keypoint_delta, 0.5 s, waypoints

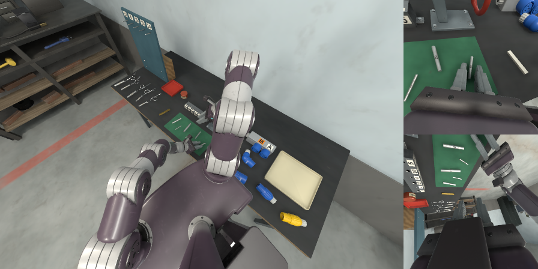R -12 674 473, -69 73 4, -16 -10 -98, 28. L -18 883 398, 72 59 36, 45 0 -90, 22. Camera 1685, 0 88 48, 100 0 0

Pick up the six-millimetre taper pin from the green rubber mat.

R500500500 L500502500490500520510500481
